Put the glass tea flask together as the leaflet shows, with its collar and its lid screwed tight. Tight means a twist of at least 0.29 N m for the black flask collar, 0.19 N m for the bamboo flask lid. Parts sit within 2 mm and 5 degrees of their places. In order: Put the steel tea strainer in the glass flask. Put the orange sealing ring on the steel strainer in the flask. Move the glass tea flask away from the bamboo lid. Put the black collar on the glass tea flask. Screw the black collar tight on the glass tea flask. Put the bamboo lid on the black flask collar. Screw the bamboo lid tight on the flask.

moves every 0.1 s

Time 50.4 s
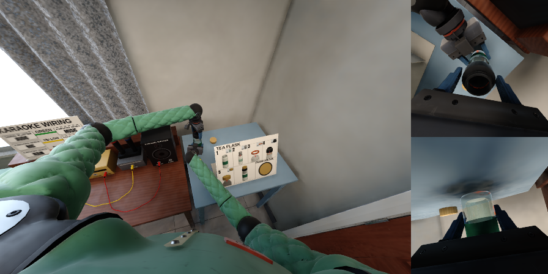C549 R486719420515547587401500517063e551682269 L485689417500600500433499574076e381616348

L502498499501448500500
L501499498500449500500
L501498498500449500500e507515495
L501499499500449500500
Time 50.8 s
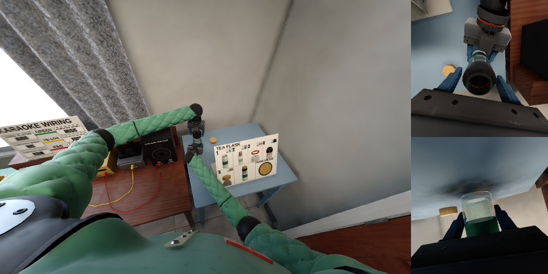C549 R486719420515547587401500517063e551682269 L486689417500600500401500516076e383622345

L501498499501459500500
L501499499501472500482
L501498499500485500500
L501499498500495500500
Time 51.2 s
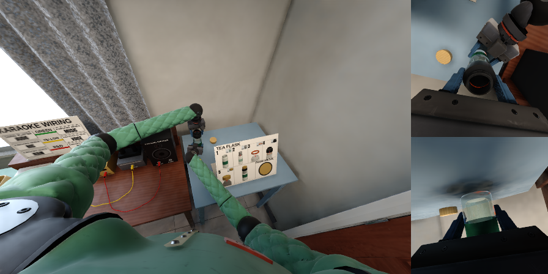C549 R486719420515547587401500517063e551682269 L486689417500600500405500470064e384626343

hold
hold
hold
L501499499500515500500
L501499499500532500500e501489508
